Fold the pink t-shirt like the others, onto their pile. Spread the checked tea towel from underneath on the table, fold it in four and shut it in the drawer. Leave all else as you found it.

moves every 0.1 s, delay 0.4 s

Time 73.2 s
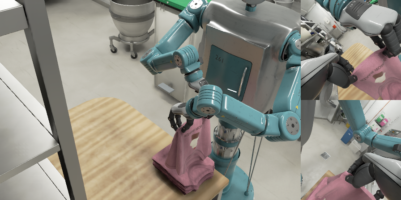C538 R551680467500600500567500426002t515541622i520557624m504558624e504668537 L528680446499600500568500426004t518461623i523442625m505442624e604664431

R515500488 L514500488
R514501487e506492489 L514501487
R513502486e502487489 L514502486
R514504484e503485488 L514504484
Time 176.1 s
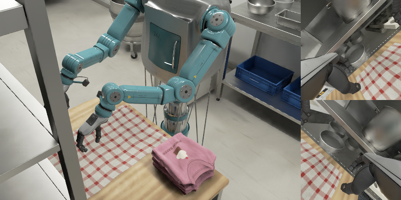C538 R403711502497600499426497433046t515516624i521577625m504577625e450676586 L444711458498600498574503567044t515483624i521423626m504423625e530678499

hold
hold
R505501509 L511500503e512507497
R511503519e497517523 L522502507e526513492
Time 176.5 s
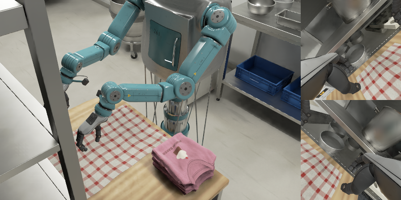C538 R403710502498600499426498433046t515516624i521577625m504577625e451673585 L444710457498600498574502567044t515483624i521423626m504423625e529675501

R515506526e492519533 L529506510e533516491
R517508527500500500500e489516536 L531508512501501500500
R517512527500500500500e489513537 L531512512501501500500
R518515527e494512534 L531515511
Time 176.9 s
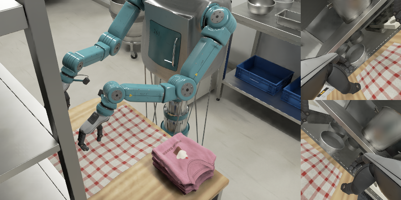C538 R405710505498600499426498433046t515516624i521577625m504577625e451674587 L447710458498600498574503567044t515483624i521423626m504423625e531676500

R518518524e502513529 L528518512
R518521521 L525520512
R516524518 L522524511
R513527516 L519527510
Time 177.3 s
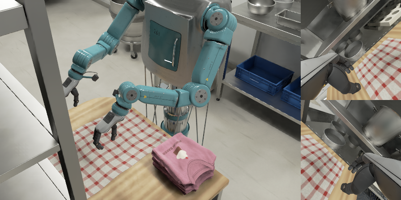C538 R411714516497600498426496433046t515516624i521577625m504577625e447682601 L459714463498600498574503567044t515483624i521423626m504423625e546683498

R512530513 L515529509
R510531511 L513531508
R508530508 L510530507
R506525506 L507526505
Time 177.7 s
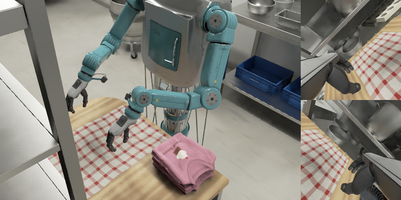C538 R419724525497600498426497433046t515516624i521577625m504577625e450687613 L470724468498600498574503567044t515483624i521423626m504423625e558690502

R504515503 L503515503
hold
hold
L500500500
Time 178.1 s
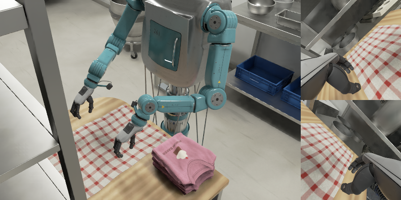C538 R423736529498600498426497433046t515516624i521577625m504577625e455691618 L475736471498600499574503567044t515483624i521423626m504423625e564693507

hold
R499503500 L500503500
R500508500 L500508500
R501513500 L500513501
R501516499 L500516501
R500517499 L500518501
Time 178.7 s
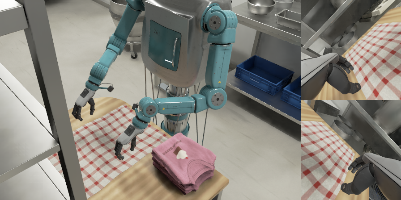C538 R423739530498600498426497433046t515516624i521577625m504577625e456692619 L476739472498600499574503567044t515483624i521423626m504423625e565694508

R500518499 L500519501
R501517500 L500517501
R501515501499500499500 L500515500
R501510500 L500510500
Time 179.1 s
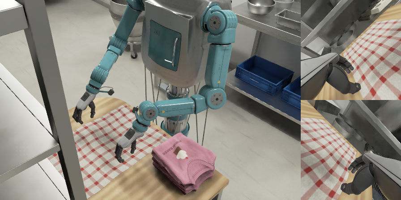C538 R424745529498600498426497433046t515516624i521577625m504577625e457693619 L475744472498600499574502567044t515483624i521423626m504423625e565694509

hold
R500501500 L500501500
hold
hold
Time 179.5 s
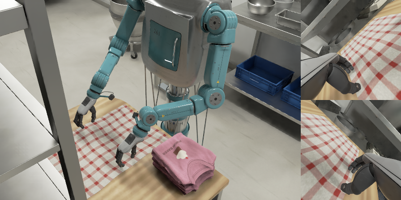C538 R424751529498600498426497433046t515516624i521577625m504577625e459693618 L476752472498600499574502567044t515483624i521423626m504423625e564695511

hold
R500501500 L499501500
R500503500 L499503500
R500504500 L500504500
R500504500501500501500 L500504500
R500504500 L500504500
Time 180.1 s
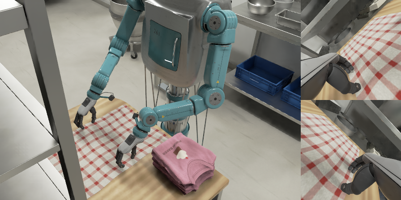C538 R424752529499600498426497433046t515516624i521577625m504577625e459694618 L475752472498600499574502567044t515483624i521423626m504423625e564695511

R500504500 L500504500
R500504500 L500504500
R500500500 L500500500
hold
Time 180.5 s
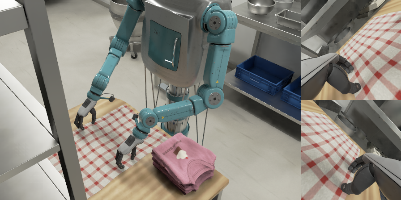C538 R424754529498600498426497433046t515516624i521577625m504577625e459694617 L475754472498600499574502567044t515483624i521423626m504423625e563695511

hold
hold
hold
hold
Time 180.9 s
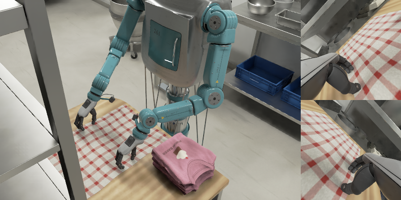C538 R424754529498600499426497433046t515516624i521577625m504577625e460694617 L475754472498600499574502567045t515483624i521423626m504423625e563695511

hold
R500501500 L500501500
R500503500 L500502500
R500504500t500501501 L500503500
R500505500
L500504500
hold
R500505501
Rt501502500 Li500501500m500501500
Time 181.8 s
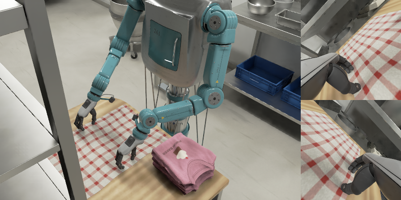C538 R424754529498600498426497433046t515516624i521577625m504577625e460694616 L475754472498600499574503567045t515483624i521423626m504423625e563695511

Rt501503499i500499500m500499500 Lt501497500i500502500
R500504501t501508499i500495500m500498500 Lt501492499i500505499m500503499
Rt501503500i500499500m500499500 Lt501488498i500508499m500504499
Rt501508499i500496499m500498499 Lt501488498
Rt501500500i500499500m501500500 L500504500t501485497i499509498m500505499
Rt501507499i500495500m500498500 Lt501490499i499506499
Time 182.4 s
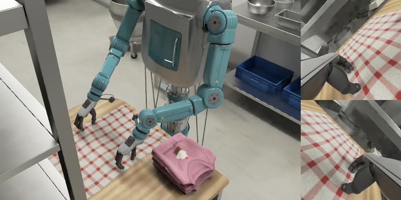C538 R424754529498600499426498433046t514516625i521577625m504577625e459694616 L475754472498600499574502567044t515483624i521424626m504424625e563695511

R500504501t500500501i500500501 Lt500496500i500503500m500503500
Rt500504500i500498500m500499500 L501504500t500502501i500499501m500502501
Rt501510499i500495499m500497500 Lt500504501m500503501
R499505500t500499500i500501500m500499500
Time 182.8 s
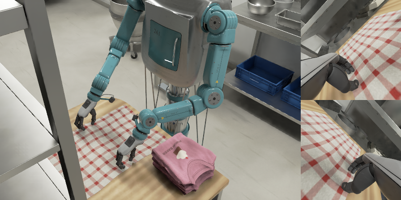C538 R424754529498600499426498433039t515521624i521573625m504575625e460694616 L475755472498600499574502567027t515472622i521432624m504428624e563695511

L501505501t500504502
Rt500497501i500502501 Lt500504501i500499500
R500504501t500500501i500498500 L501505501500499499500i500498500m500501500
Rt501505500i500495499m500498500 Lt500506501i500497500m500499500
